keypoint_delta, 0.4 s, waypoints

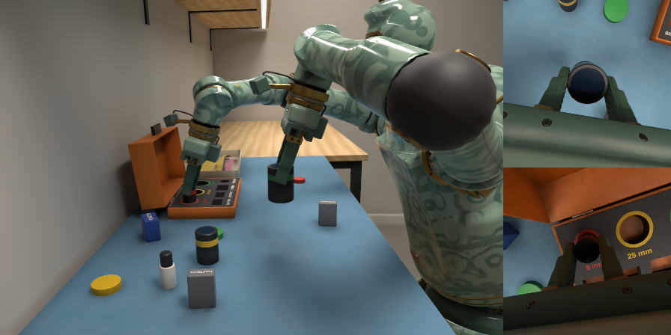R -149 246 817, -31 95 3, 12 1 99, 29. L 47 170 636, -32 95 0, 3 1 100, 45. Base. Camera 1087, -1 24 97, 100 3 0

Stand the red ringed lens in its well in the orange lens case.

R500512500501500514498500486 L500499500500501485501501515 B500500500
